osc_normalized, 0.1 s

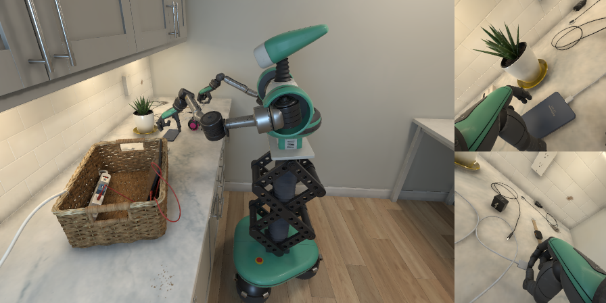R 478 -556 958, 6 -1 -100, 99 -8 6, 0, tips 17 35 106, 19 54 108, 7 45 64, -10 42 57, -22 41 52. L 595 -108 956, 1 1 -100, -100 5 -1, 86, tips 15 3 124, 24 -97 125, 6 -97 125, -10 -40 66, -21 -40 59. Base. Camera 211 1142 1494, 5 -88 -47, -100 -6 1

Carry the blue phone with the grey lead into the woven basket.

[0.000, 0.000, 0.000, 0.000, 0.000, 0.000, 1.00, 0.000, 0.000, 0.000, 0.000, 0.000, 0.000, 0.000, 0.000, 0.000, 0.000, 0.000, 0.000, 0.000, 0.000, 0.000, 0.004, -0.007, -0.047, 0.000, 0.000, 0.000, -0.79, 0.000, 0.000, 0.000, 0.000, 0.000, 0.000, 0.000, 0.000, 0.000, 0.000, 0.000, 0.000, 0.000, 0.000, 0.000, 0.000, 0.000, 0.000]
